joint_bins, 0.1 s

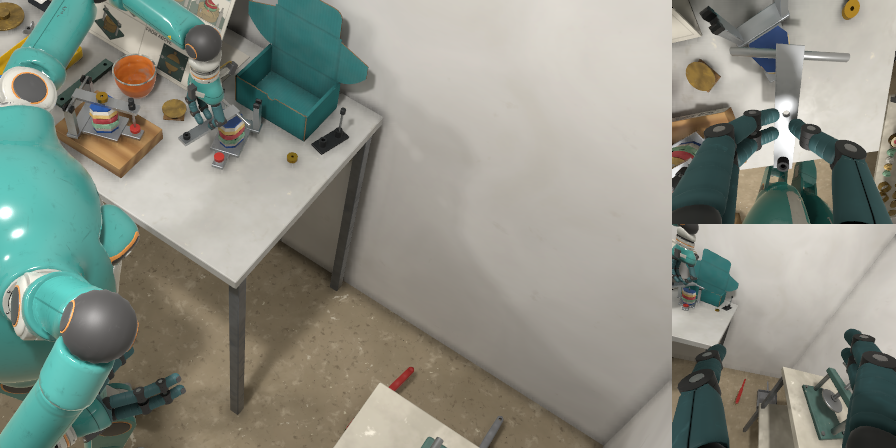R joints 168 65 74 144 -133 -115 -132, 155 -370 347, 90 42 -9, 40 -76 52, 126, tips 0 -75 146, 12 74 147, -12 74 147. L joints 79 80 -57 121 -83 92 -6, 393 266 156, 1 1 -100, 42 -91 0, 9, tips 0 14 143, 12 -13 145, -12 -13 145. Torso joints 473. Base. Camera 143 -971 1629, 25 51 -83, 95 -31 10

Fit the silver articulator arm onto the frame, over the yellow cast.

128 128 128 128 128 128 128 255 128 128 128 128 128 128 128 128 128 127 129 127 121 126 127 142 0 128 128 128 128 128 128 128 128 128 128 128 128 128
